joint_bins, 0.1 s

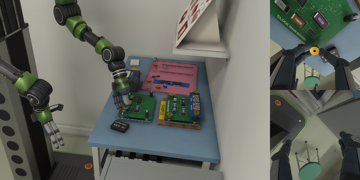R joints 1 -37 91 20 -71 31, 147 -205 783, 26 -13 -96, 70 -65 28, 126, tips 0 -75 146, 12 74 147, -12 74 147. L joints -36 -2 80 15 -40 156, 408 -39 859, 0 1 -100, 63 -78 0, 17, tips 0 18 145, 12 -16 147, -12 -15 146. Torso joints 827. Base. Camera 601 -959 1503, -13 85 -51, 99 16 2

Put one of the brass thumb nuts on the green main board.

128 128 128 128 128 128 255 128 128 128 128 128 128 128 128 128 128 128 129 128 128 128 4 128 128 128 128 128 128 128 128 128 128 128 128 128
